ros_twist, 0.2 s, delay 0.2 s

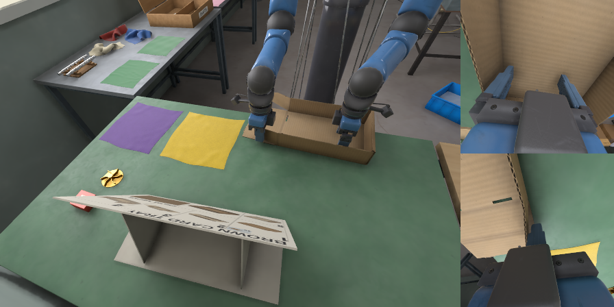R 513 -208 29, 1 0 -100, 100 -6 1, 0. L 452 57 15, 0 1 -100, -100 5 0, 94. Base. Camera 1029 -95 578, -59 -27 -76, -32 94 -9

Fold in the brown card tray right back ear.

right_twist: {linear: {x: -0.088, y: 0.038, z: 0.001}, angular: {x: 0.00, y: 0.00, z: 0.00}}
right_gripper: {position: 0.000}
left_twist: {linear: {x: 0.000, y: 0.000, z: 0.000}, angular: {x: 0.00, y: 0.00, z: 0.00}}
left_gripper: {position: 0.094}
cmd_vel: {linear: {x: 0.000, y: 0.000}, angular: {z: 0.00}}
